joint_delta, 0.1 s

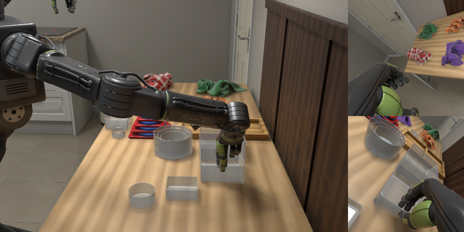R joints 56 73 -69 49 128 -69 -85, 444 -568 62, -1 0 -100, 67 74 0, 4, tips 15 38 125, 24 56 126, 6 57 126, -10 40 66, -21 39 60. L joints 118 75 -69 107 91 -102 32, 398 370 446, 0 0 -100, -100 0 0, 55, tips 15 -12 124, 21 -82 126, 4 -82 125, -12 -83 122, -27 -84 109. Torso joints 430. Base. Camera -258 -1211 591, 58 72 -37, 78 -63 0

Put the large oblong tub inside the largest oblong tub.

R499501501500501500499496t500505500i500494500m500494500r500500500l500500500 L500500500500500500500500t500500500i500500500m500500500r500500500l499499500 B500500500
